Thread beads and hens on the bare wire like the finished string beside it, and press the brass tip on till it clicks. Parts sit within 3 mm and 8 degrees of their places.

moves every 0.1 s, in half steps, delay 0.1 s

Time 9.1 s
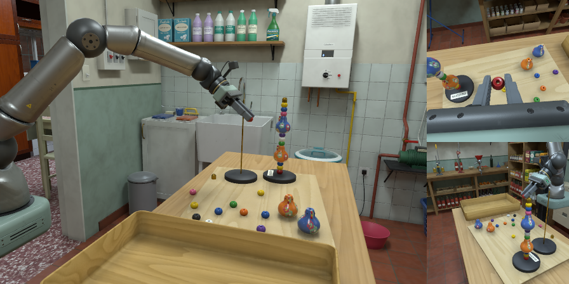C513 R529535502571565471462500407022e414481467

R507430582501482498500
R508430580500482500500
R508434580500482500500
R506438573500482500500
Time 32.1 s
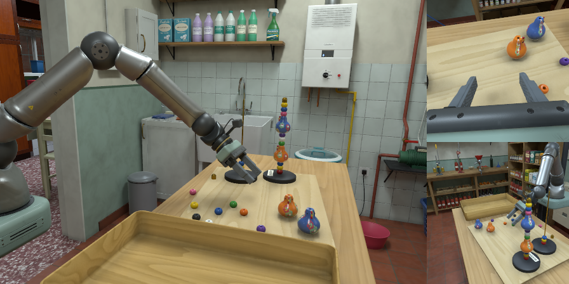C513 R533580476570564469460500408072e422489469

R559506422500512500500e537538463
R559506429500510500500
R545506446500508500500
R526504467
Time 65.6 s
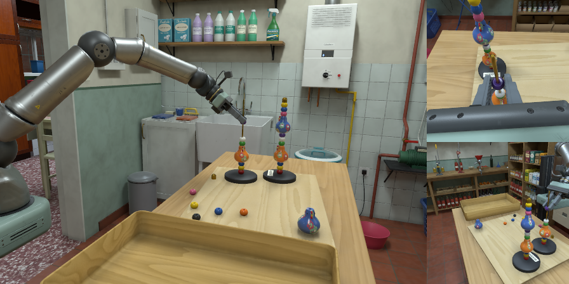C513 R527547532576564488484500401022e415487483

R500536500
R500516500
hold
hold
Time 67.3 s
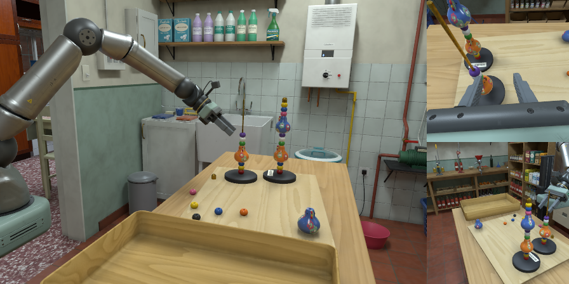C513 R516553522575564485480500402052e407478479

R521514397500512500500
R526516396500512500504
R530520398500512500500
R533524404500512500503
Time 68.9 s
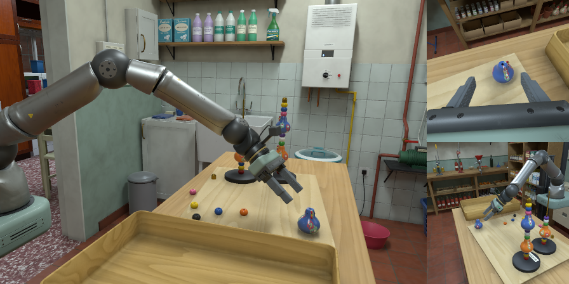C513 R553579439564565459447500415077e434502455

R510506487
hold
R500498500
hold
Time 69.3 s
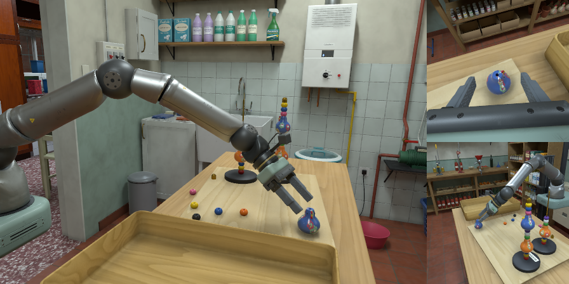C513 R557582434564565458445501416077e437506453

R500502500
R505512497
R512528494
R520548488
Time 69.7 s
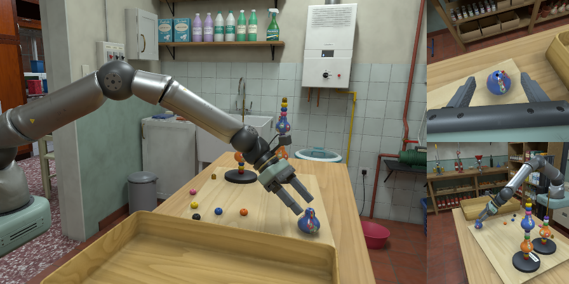C513 R558583434564564458445500416077e437507453

R524560486
R519550489
R507530495
R500512500
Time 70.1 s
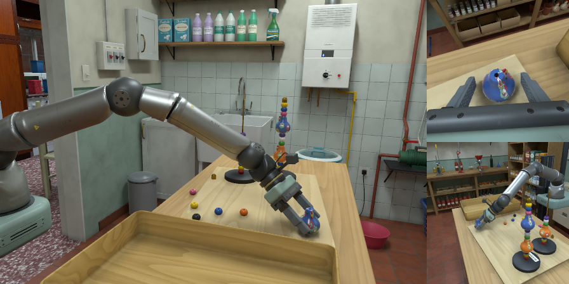C513 R562594432564565458445500416077e442517452

hold
hold
R500500500500500500460
R500500500500500500460
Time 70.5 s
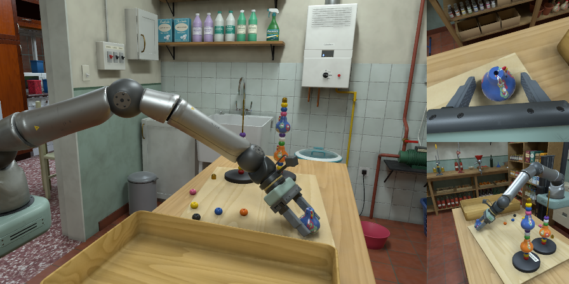C513 R562595432564564458445501416077e442518453

R500500500500500500460
R500500500500500500490
R500498500500500500490
R500484500500500500490
R499466502
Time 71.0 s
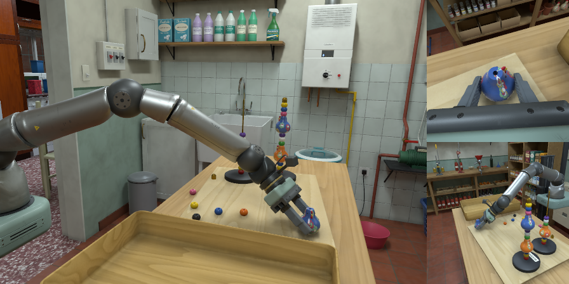C513 R562595432564564458445501416053e442518453

R494442518500498500500e487464494
R489424537499496502500
R481422559500492500500
R476434575500490500500
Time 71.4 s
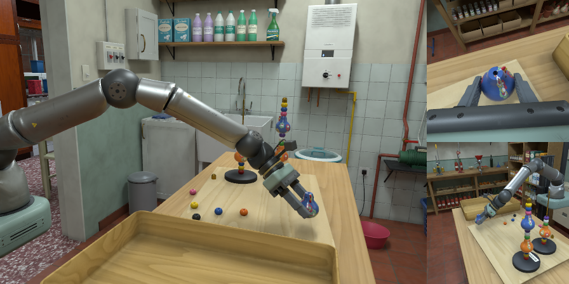C513 R560583436565564459447500416053e439511452

R474438581500490500500
R474438581500490500500
R474438581500492500500
R473438583500490500500
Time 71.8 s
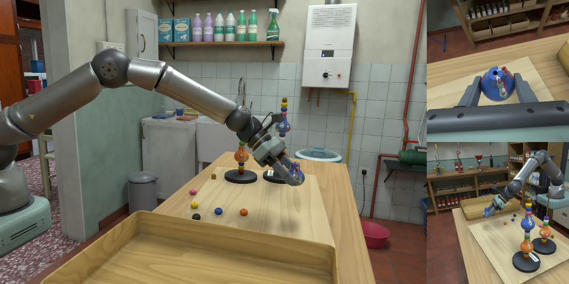C513 R555569453568564464453500412053e432498458

R474438581500490500500
R474438581500490500500
R474438584499490502500
R474438581499490502500
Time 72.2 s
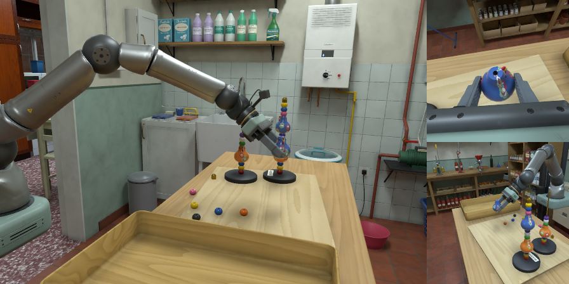C513 R549555471571564469460500408053e425490463

R474438581502490501500
R475438580500490500500
R474438581500490500500e482486514
R474440581500490500500
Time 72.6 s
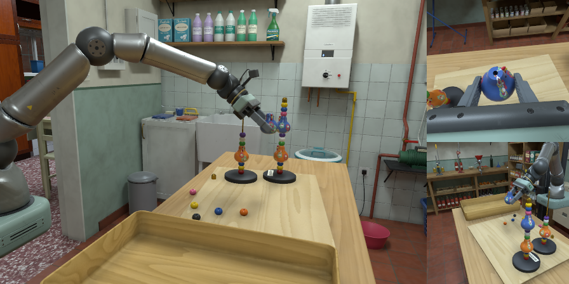C513 R543541489572564475467500405053e419485467

R474438581501490498500
R473440583500490500500
R471442584500490500500
R473446586500490500500
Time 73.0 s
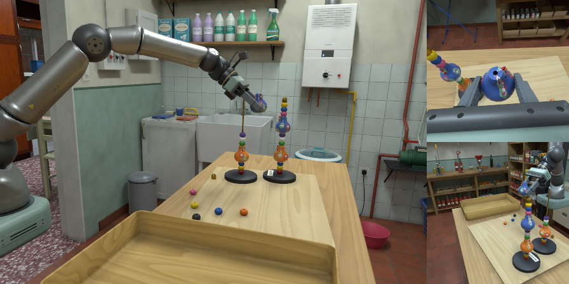C513 R536528508574564481475500403053e416483472

R472450587500490500500
R473460583500492500500
R477476564500494500500
R485490542501494498500
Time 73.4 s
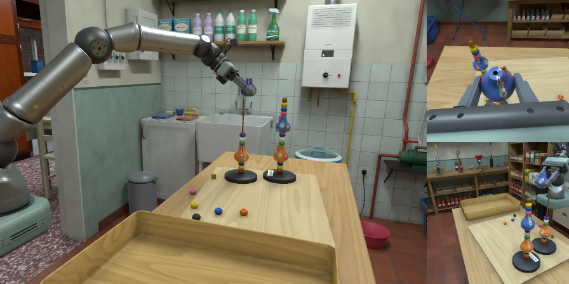C513 R530517526575565486482500402053e414485479

R494498518
hold
hold
hold
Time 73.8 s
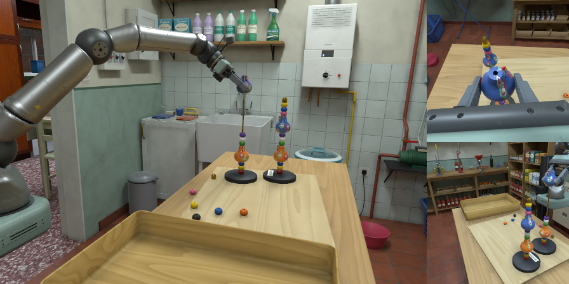C513 R528516532576564488484500401053e413485482

R500498500
R500502500
R500514500
R500524500
R500526500
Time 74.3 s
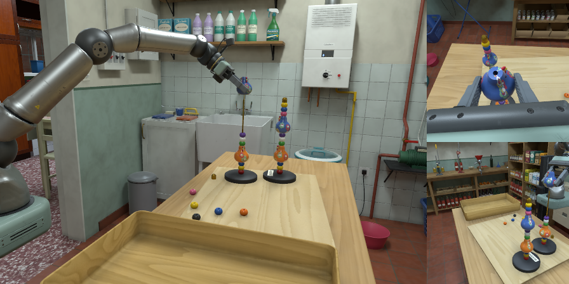C513 R528517532576564488484500401053e413485481

R500528500
R500540500
R500556500
R500574500
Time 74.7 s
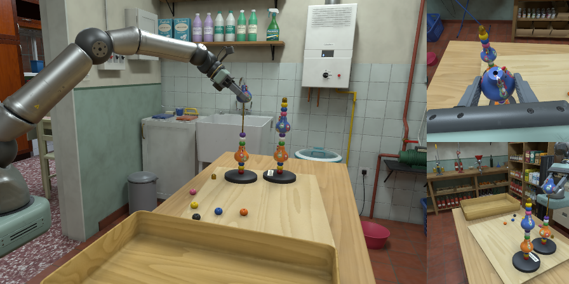C513 R528525532576564488484500401053e413485481

R500586500e512510502
R500590500
R500582500
R499560502
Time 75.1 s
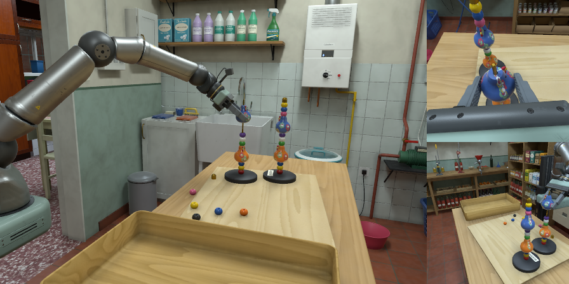C513 R528544532576564488484500401053e415487482

R500536500
R500516500
hold
R500500500
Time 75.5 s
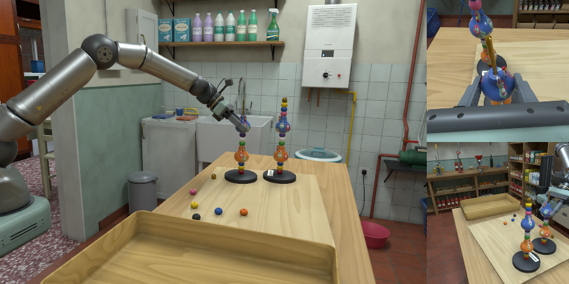C513 R528551532576564488484500401053e416488483

hold
R500500500499500502525
hold
R500500500500500500500
hold
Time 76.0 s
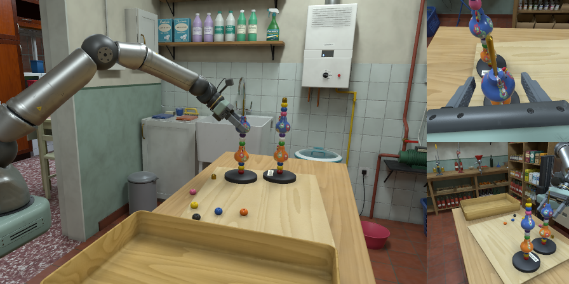C513 R528551532575565488484500401078e416489483

R497498500
R485496503
R466494504
R439494503
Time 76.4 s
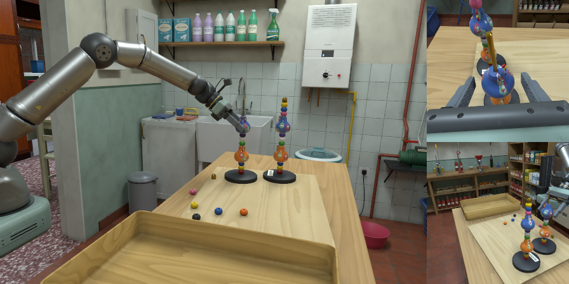C513 R526551532576564488484500401078e415488483

R420498498500502500493
R417520480
R427546460500502500491
R438560446500504500500e471474482
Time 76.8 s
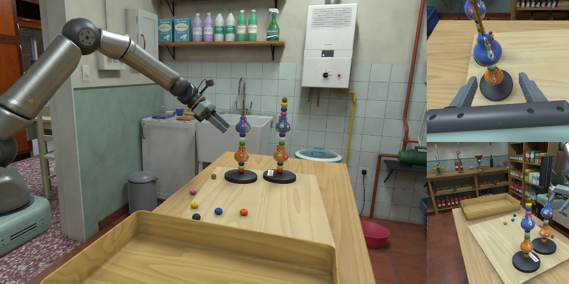C513 R509553529576564487483500401064e405478482

R442564441499504502494
R447568438499504502500
R448568441500504500493
R446566439500504500500
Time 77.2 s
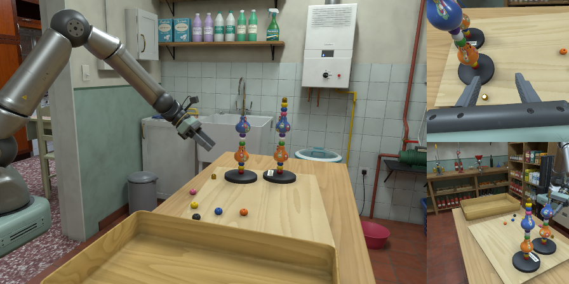C513 R497568516575564485481500402051e399474479

R445566441499504502494
R448564443499504502500
R453560447502504501500
R464546459
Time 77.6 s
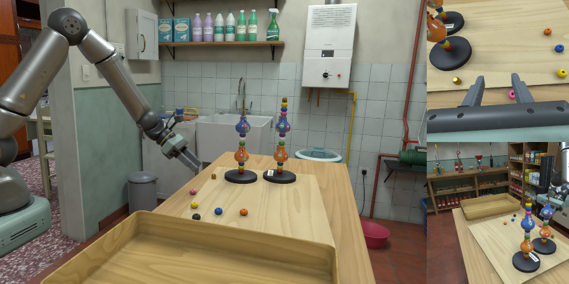C513 R485582503575564483478500402046e397472479

R477530474500502500500
R490514487
hold
hold
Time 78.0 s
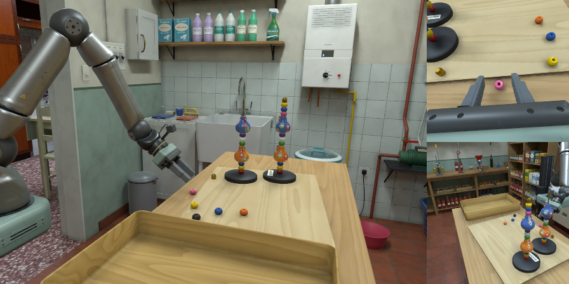C513 R480587498575564483477500403046e398473479

R500500500
R500502500
R503512500
R508524499
R514540498
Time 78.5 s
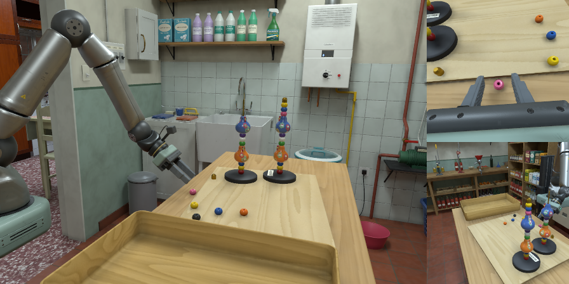C513 R481589498575564483477500403046e399474479

R517552498e544534512
R511544499e537528509
R504526498
R500512500
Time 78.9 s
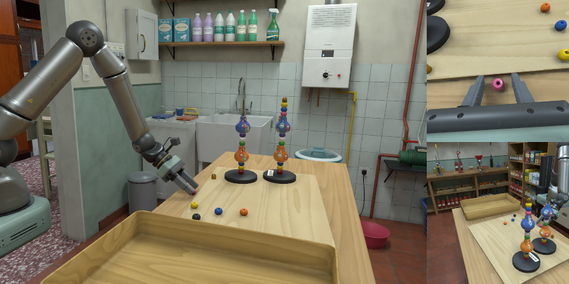C513 R484598498575564483477500403046e407480482

hold
hold
R499498502500500500460
R500500500500500500460
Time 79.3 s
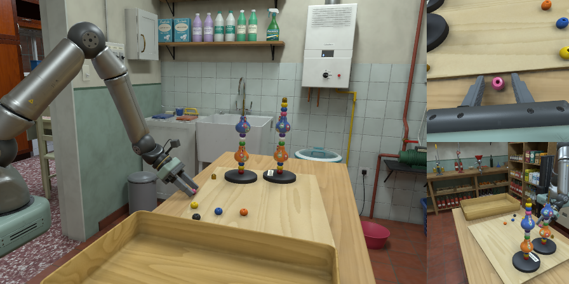C513 R484599498575564483477500403043e408481482

R500500500500500500471
hold
R500496500
R500482500
R502464501
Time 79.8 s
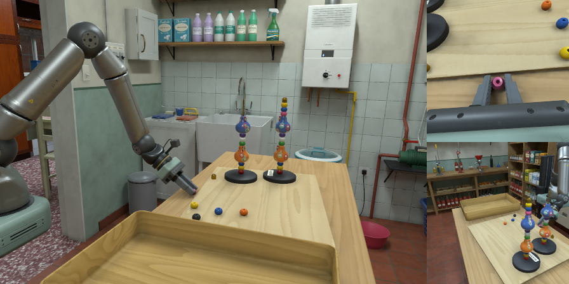C513 R484599498575564483477500403022e408481482

R509436507
R520412516
R532404528500498500500
R542404534
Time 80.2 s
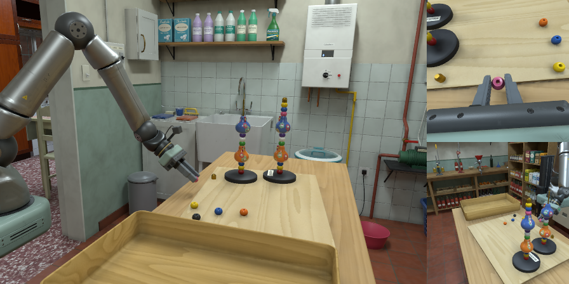C513 R486586499575564483477500403022e400474479

R545406536500498500500
R544406535
R544408535500496500500e496492482
R545408536e502496484
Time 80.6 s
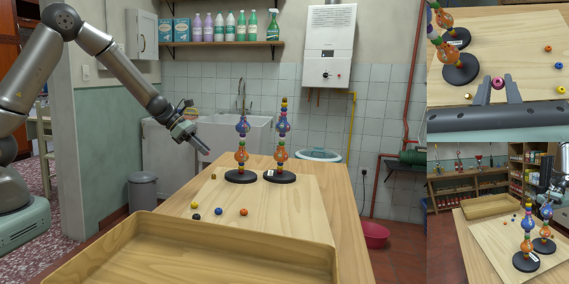C513 R495565507575564484479500402022e394470476

R548408536e507502491
R547408537498498499500
R547410537498496499500
R550412540
